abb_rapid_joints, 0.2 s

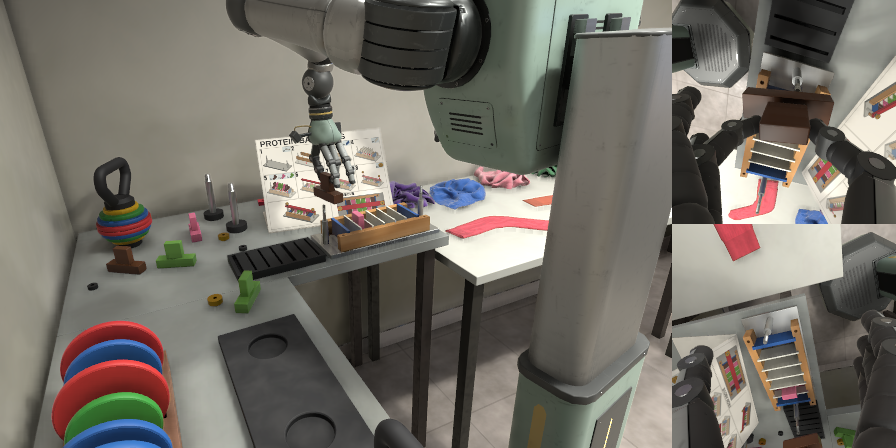R joints 124 55 -128 122 -73 12 -8, 450 -299 261, 0 0 -100, -94 35 0, 126, tips 0 -75 145, 23 74 147, 0 74 147, -23 74 147. L joints 103 11 -114 81 -72 19 -20, 557 47 212, -7 0 -100, 100 0 -7, 35, tips 0 28 144, 23 -77 145, 0 -25 146, -23 -78 145. Torso joints 903. Base. Camera -369 655 548, 76 -52 -39, -58 -82 -4
T_ROB_R: MoveAbsJ [124.5,54.9,-127.7,121.6,-72.5,11.6,-7.5], vmax, fine, tool0;
T_ROB_R: g_MoveTo 126.1;
T_ROB_R: Set_thumb [0.0,-75.3,145.1];
T_ROB_R: Set_index [23.0,73.7,146.7];
T_ROB_R: Set_middle [0.0,73.7,146.7];
T_ROB_R: Set_ring [-23.0,73.7,146.7];
T_ROB_L: MoveAbsJ [102.7,10.7,-113.5,81.3,-72.1,19.3,-19.9], vmax, fine, tool0;
T_ROB_L: g_MoveTo 35.1;
T_ROB_L: Set_thumb [0.0,28.0,144.0];
T_ROB_L: Set_index [23.0,-77.3,144.9];
T_ROB_L: Set_middle [0.0,-24.8,145.6];
T_ROB_L: Set_ring [-23.0,-78.1,145.2];
Set_torso [902.7];
Set_base [0.0,0.0,0.0];

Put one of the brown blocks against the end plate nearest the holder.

T_ROB_R: Set_middle [0.0,73.6,146.8];
T_ROB_L: MoveAbsJ [100.3,3.6,-114.7,75.7,-70.1,19.4,-25.3], vmax, fine, tool0;
T_ROB_L: g_MoveTo 20.2;
T_ROB_L: Set_thumb [0.0,-4.4,130.3];
T_ROB_L: Set_index [23.0,-77.4,144.8];
T_ROB_L: Set_middle [0.0,20.8,120.1];
T_ROB_L: Set_ring [-23.0,-78.6,144.9];
Set_base [0.0,0.2,0.0];
